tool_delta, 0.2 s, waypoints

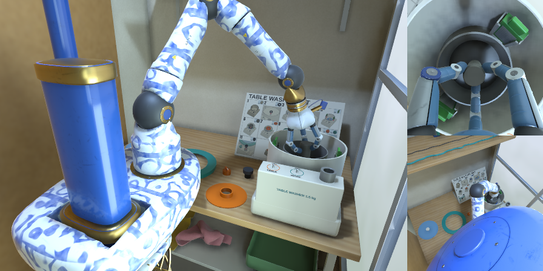R 347 381 804, 36 93 10, -21 18 -96, 31, tips 0 -24 146, 18 11 146, -22 14 146. Base. Camera 569, 0 39 92, 100 0 0

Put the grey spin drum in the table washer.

R498501506499500500486t501523489i476482484m525484484 B500500500
